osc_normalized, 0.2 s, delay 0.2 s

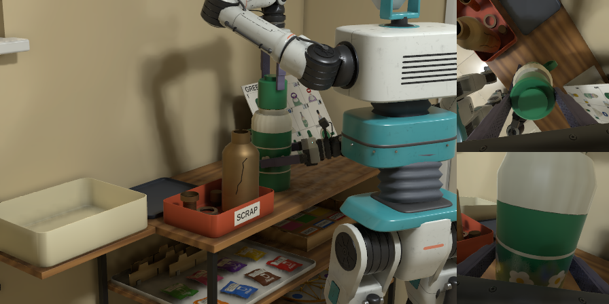R 470 174 93, 44 88 -18, 89 -45 0, 123. L 461 156 325, 0 0 -100, 100 0 0, 87. Base. Camera -1477 1136 725, 88 -38 -27, -40 -92 0

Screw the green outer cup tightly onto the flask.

[0.000, 0.000, 0.000, 0.000, 0.000, 0.000, -0.76, 0.000, 0.000, -0.014, 0.000, 0.000, 0.000, -0.21, 0.000, 0.000, 0.000]
